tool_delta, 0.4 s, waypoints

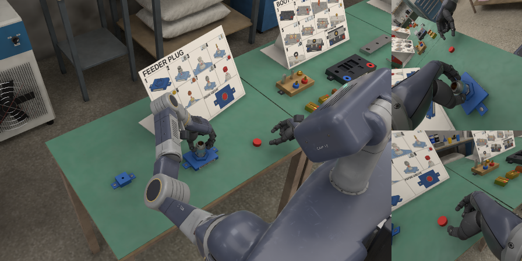R 276 998 965, -69 71 17, 23 0 97, 27, tips 16 18 124, 15 76 125, 6 43 75, -10 40 66, -21 39 59. L 17 990 907, 0 100 0, -94 0 -35, 36, tips 17 -21 124, 24 -71 125, 6 -72 125, -10 -43 56, -22 -42 51. Base. Camera 1051, 0 71 71, 100 0 0

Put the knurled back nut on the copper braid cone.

R500500500500500500501t500500500i500500500m500500500r500500499l500500500 L500500501500499475498t499498499i500500500m500500500r500500499l501500500 B500500500
